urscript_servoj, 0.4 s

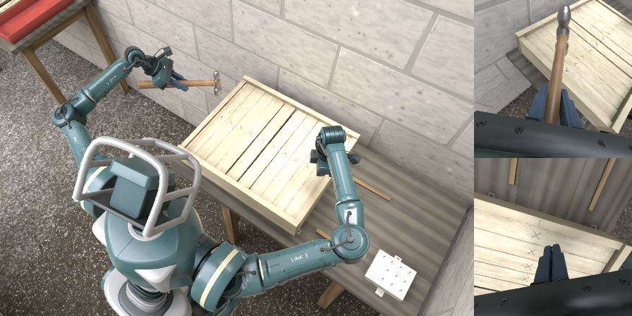R joints 105 43 -98 86 -79 92 102, 519 -239 207, 1 1 -100, -87 -50 -1, 2. L joints 76 74 -60 92 -67 71 -39, 521 344 256, 42 -56 -71, -81 -58 -1, 20. Torso joints 258. Base. Camera -81 -406 1287, 38 34 -86, 60 -80 -5
servoj([1.8411, 0.7545, -1.7174, 1.4949, -1.3739, 1.6126, 1.7786]) # right
rq_move(250) # right
servoj([1.3285, 1.2879, -1.0421, 1.5989, -1.1678, 1.2396, -0.6772]) # left
rq_move(207) # left
set_torso([0.258])
set_base([0.000, 0.000, 0.0000])

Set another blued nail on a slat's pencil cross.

servoj([1.8429, 0.6772, -1.7060, 1.5887, -1.4881, 1.5737, 1.4909]) # right
rq_move(255) # right
servoj([1.3236, 1.2938, -1.0388, 1.6016, -1.1567, 1.2292, -0.6836]) # left
rq_move(255) # left
